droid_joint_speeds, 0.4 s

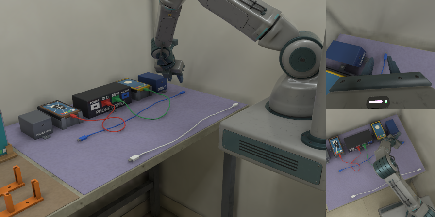R joints -27 53 -33 101 141 -25 112, 634 -110 75, 25 -62 -74, -93 -36 -1, 40. Torso joints 545. Camera -340 937 537, 65 -65 -38, -71 -70 -2

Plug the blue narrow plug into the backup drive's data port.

[0.35, 0.11, 0.35, -0.32, 0.04, -0.52, 0.31, 0.64, -0.002]
